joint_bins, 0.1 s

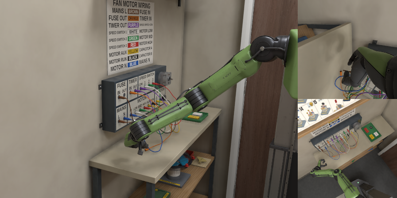R joints 6 47 56 -98 41, 207 -640 69, -81 5 -58, 7 -98 -19, 11, tips 17 28 107, 18 66 107, 6 43 74, -10 40 66. Torso joints 847. Base. Camera 1306 82 647, -82 -51 -25, -53 85 2

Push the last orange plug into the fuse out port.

129 128 114 136 143 30 128 128 128 128 128 128 128 128 128 128 128 128 128 128 128 128
